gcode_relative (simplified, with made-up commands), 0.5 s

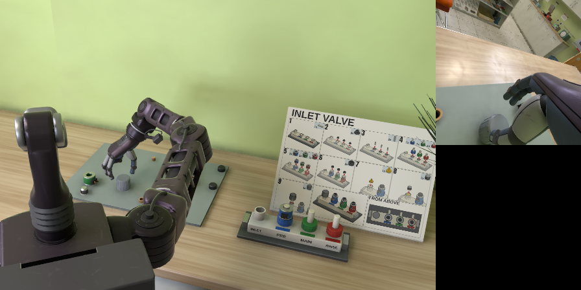R 572 -203 71, 0 0 -100, -6 100 0, 48, tips 12 9 104, 20 70 105, 5 69 106, -8 33 55, -18 33 50. Base. Camera -619 -1 877, 79 -33 -51, -36 -93 5

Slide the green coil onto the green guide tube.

G91 G1 X0.0 Y0.4 Z0.1
M100 (base) 58.1 78.7 0.0
